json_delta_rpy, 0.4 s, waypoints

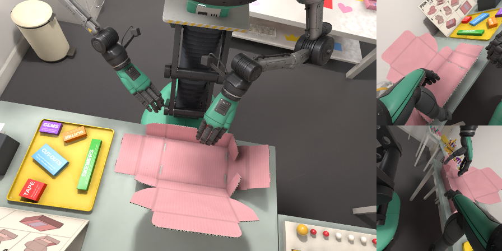R 245 -189 817, 4 5 -100, 56 83 7, 96, tips 15 -36 106, 21 130 107, 4 130 108, -12 131 104, -31 124 85. L 364 34 873, -4 -2 -100, -90 43 3, 85, tips 15 3 124, 21 -97 126, 4 -97 125, -12 -98 122, -27 -95 107. Base. Camera 680 -75 1524, -43 7 -90, -6 99 10

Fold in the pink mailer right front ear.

{"right": {"position": {"x": -0.3, "y": 0.0, "z": 0.4}, "thumb": {"thumb_x": 0.1, "thumb_y": -0.1, "thumb_z": -0.1}, "index": {"index_x": -0.1, "index_y": 0.0, "index_z": -0.1}, "middle": {"middle_x": 0.1, "middle_y": -0.2, "middle_z": -0.2}, "ring": {"ring_x": 0.1, "ring_y": 0.0, "ring_z": -0.1}, "little": {"little_x": -0.2, "little_y": 0.8, "little_z": -1.2}}, "left": {"position": {"x": 18.8, "y": 18.2, "z": 7.6}, "rotation": {"roll": 1.8, "pitch": -2.3, "yaw": 11.8}, "grip": 0.88, "thumb": {"thumb_x": 0.1, "thumb_y": -0.6, "thumb_z": -0.1}, "index": {"index_x": -0.1, "index_y": 0.4, "index_z": -0.1}, "middle": {"middle_x": 0.0, "middle_y": -0.1, "middle_z": 0.0}, "ring": {"ring_x": 0.0, "ring_y": -0.1, "ring_z": 0.0}, "little": {"little_x": -1.1, "little_y": -2.7, "little_z": -1.3}}, "base": {"forward": 0.1, "left": -0.1, "turn_left": 0.0}}
